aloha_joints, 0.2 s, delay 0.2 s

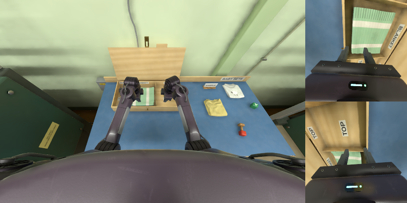R joints 16 -6 -9 85 -21 -90 -59, 561 -91 158, 20 8 -98, -98 2 -20, 46. L joints 15 -6 -12 86 3 -89 -80, 562 101 157, 21 -9 -97, 98 2 20, 46. Torso joints 888. Base. Head 0 57. Camera 126 3 785, 54 0 -84, 0 -100 0
[0.265, -0.099, -0.209, 1.506, 0.053, -1.560, -1.392, 0.42, 0.284, -0.096, -0.149, 1.485, -0.358, -1.565, -1.035, 0.42, 0.888, 0.000, 0.000, 0.000, 0.000, 1.000]

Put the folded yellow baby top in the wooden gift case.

[0.264, -0.098, -0.211, 1.507, 0.054, -1.560, -1.390, 0.42, 0.283, -0.096, -0.147, 1.487, -0.359, -1.565, -1.036, 0.42, 0.888, -0.001, -0.099, 0.001, 0.000, 1.000]
